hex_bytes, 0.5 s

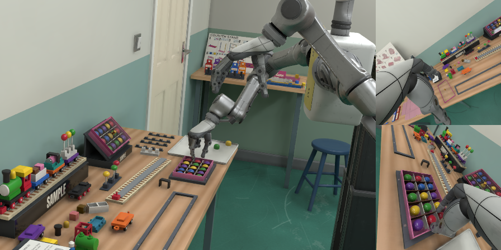R 107 755 2127, 0 100 0, -85 0 -52, 17, tips 15 27 134, 16 73 136, 7 49 70, -11 45 62. L 159 297 1354, 0 100 0, 99 0 -14, 104, tips 9 10 133, 25 -112 135, 6 -113 135, -11 -113 131. Base. Camera 802, 2 28 96, 100 -8 0

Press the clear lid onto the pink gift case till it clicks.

A67A7E789800800800F6481B86C7FE81D76E7F97F47F987D80A7EB86F800800800800800800000800800800800800800800800800800800800800800800
